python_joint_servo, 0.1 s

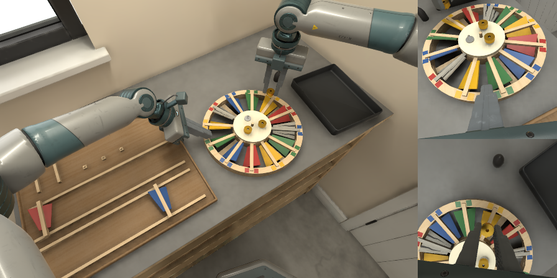R joints 95 30 -95 80 -85 89 -94, 705 -197 957, 0 0 -100, -61 -79 0, 24. L joints 97 33 -113 92 127 -43 125, 639 40 904, -4 -62 -79, -100 6 0, 0. Torso joints 674. Base. Camera 248 128 1549, 49 -12 -86, -28 -96 -3
right.servo_j([1.664, 0.532, -1.652, 1.389, -1.488, 1.549, -1.634])
right.gripper.move(0.024)
left.servo_j([1.686, 0.580, -1.972, 1.611, 2.224, -0.747, 2.182])
left.gripper.move(0.000)
torso.move(0.674)
base.move(0.000, 0.000, 0.000)

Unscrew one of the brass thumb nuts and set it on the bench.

right.servo_j([1.668, 0.554, -1.666, 1.312, -1.485, 1.548, -1.167])
right.gripper.move(0.000)
left.servo_j([1.684, 0.576, -1.977, 1.609, 2.219, -0.744, 2.184])
